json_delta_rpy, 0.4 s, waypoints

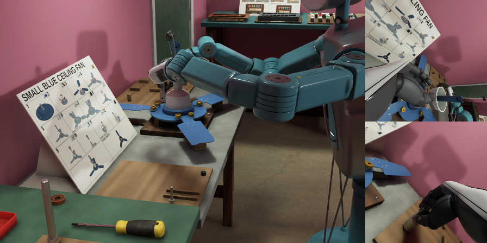R 786 -191 84, 36 10 -93, 90 24 37, 15, tips 16 29 124, 24 59 125, 6 59 126. L 670 147 255, 0 -100 0, -82 0 57, 17, tips 15 -31 124, 24 -63 125, 6 -63 126. Base. Camera 288 1520 616, 22 -91 -36, -97 -23 -2

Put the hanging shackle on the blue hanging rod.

{"right": {"position": {"x": -9.8, "y": 18.3, "z": 161.0}, "rotation": {"roll": -0.4, "pitch": -0.3, "yaw": 0.0}, "grip": 0.00, "thumb": {"thumb_x": 0.1, "thumb_y": 14.0, "thumb_z": -4.0}, "index": {"index_x": -1.2, "index_y": -5.2, "index_z": -1.7}, "middle": {"middle_x": -0.2, "middle_y": -7.5, "middle_z": -3.3}}, "left": {"position": {"x": -0.1, "y": 0.1, "z": 0.0}, "grip": 0.17, "thumb": {"thumb_x": 0.2, "thumb_y": -0.1, "thumb_z": 0.0}, "index": {"index_x": 0.0, "index_y": 0.2, "index_z": -0.1}}}
